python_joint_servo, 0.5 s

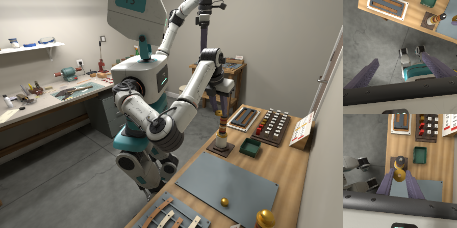R joints 85 47 -55 115 -83 98 9, 431 -140 236, 19 32 -93, 86 -52 -1, 34. L joints 160 29 -117 87 148 -107 52, 337 160 439, 0 0 -100, 0 -100 0, 128. Torso joints 336. Base. Camera 389 -832 604, -22 85 -49, 97 22 -5
right.servo_j([1.480, 0.822, -0.956, 2.001, -1.446, 1.716, 0.161])
right.gripper.move(0.034)
left.servo_j([2.794, 0.504, -2.044, 1.514, 2.578, -1.869, 0.906])
left.gripper.move(0.128)
torso.move(0.336)
base.move(0.000, 0.000, 0.000)

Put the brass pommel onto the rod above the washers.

right.servo_j([1.500, 0.667, -1.016, 1.896, -1.530, 1.693, 0.178])
right.gripper.move(0.000)
